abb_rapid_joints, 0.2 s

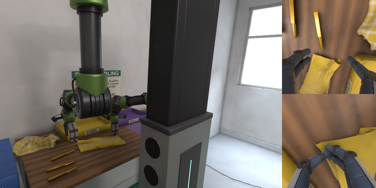R joints -27 -6 81 -36 -52 -116, 436 -98 858, 0 0 -100, -94 34 0, 0, tips 0 -2 142, 12 -1 145, -12 0 145. L joints -8 -9 96 -6 -52 -169, 445 174 918, -9 0 -100, 100 0 -9, 89, tips 0 54 146, 12 -53 147, -12 -53 147. Torso joints 839. Base. Camera -428 457 1344, 73 -66 -21, -66 -75 4
T_ROB_R: MoveAbsJ [-26.8,-5.6,81.1,-36.4,-51.6,-116.2], vmax, fine, tool0;
T_ROB_R: g_MoveTo 0.0;
T_ROB_R: Set_thumb [0.0,-2.1,142.3];
T_ROB_R: Set_index [11.5,-0.6,145.3];
T_ROB_R: Set_middle [-11.5,-0.4,144.8];
T_ROB_L: MoveAbsJ [-8.5,-9.3,95.9,-6.2,-52.0,-169.1], vmax, fine, tool0;
T_ROB_L: g_MoveTo 89.2;
T_ROB_L: Set_thumb [0.0,53.7,145.7];
T_ROB_L: Set_index [11.5,-52.7,146.7];
T_ROB_L: Set_middle [-11.5,-52.5,146.9];
Set_torso [839.0];
Set_base [0.0,0.0,0.0];

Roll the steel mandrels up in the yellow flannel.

T_ROB_R: MoveAbsJ [-27.1,-6.1,82.7,-36.0,-52.7,-116.8], vmax, fine, tool0;
T_ROB_R: Set_thumb [0.0,15.7,131.5];
T_ROB_R: Set_index [11.5,-16.8,135.9];
T_ROB_R: Set_middle [-11.5,-15.6,135.6];
T_ROB_L: MoveAbsJ [-9.1,-9.6,96.0,-6.2,-52.0,-169.0], vmax, fine, tool0;
T_ROB_L: g_MoveTo 87.7;
T_ROB_L: Set_thumb [0.0,52.7,145.7];
T_ROB_L: Set_index [11.5,-50.7,146.7];
T_ROB_L: Set_middle [-11.5,-51.6,146.9];
Set_base [0.2,0.1,0.0];
